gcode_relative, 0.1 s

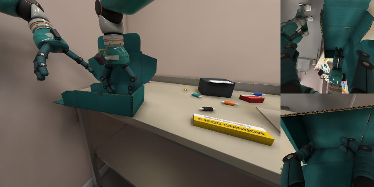R 481 234 62, 12 1 -99, -5 100 1, 65, tips 0 -42 145, 12 40 146, -12 40 146. L 410 378 128, 3 -56 -83, 100 7 -1, 126, tips 0 84 140, 12 -83 141, -12 -83 141. Base. Head 22 19. Camera 191 35 162, 88 35 -32, 37 -93 0

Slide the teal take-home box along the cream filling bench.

T1 G91 G1 X0.9 Y0.4 Z-8.0 A0.0 B0.0 C0.5 S65.4
